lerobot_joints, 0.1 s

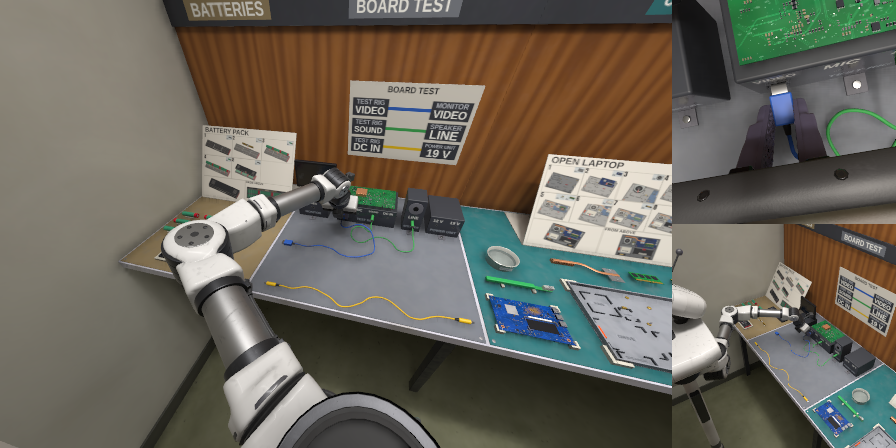R joints -60 97 96 92 100 59 -36, 886 136 55, 50 0 -87, -1 -100 0, 19. Torso joints 559. Base. Camera 253 19 557, 74 17 -65, 22 -98 0
{"j1.pos": -59.9, "j2.pos": 97.5, "j3.pos": 95.5, "j4.pos": 91.7, "j5.pos": 99.9, "j6.pos": 59.1, "j7.pos": -36.1, "grip.pos": 17, "t1.pos": 558.5, "forward.pos": 0.0, "left.pos": 0.0, "turn_left.pos": 0.0}

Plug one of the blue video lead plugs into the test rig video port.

{"j1.pos": -59.3, "j2.pos": 97.3, "j3.pos": 95.6, "j4.pos": 90.8, "j5.pos": 99.8, "j6.pos": 59.1, "j7.pos": -35.8, "grip.pos": 0, "t1.pos": 558.6, "forward.pos": -0.1, "left.pos": 0.0, "turn_left.pos": 0.0}
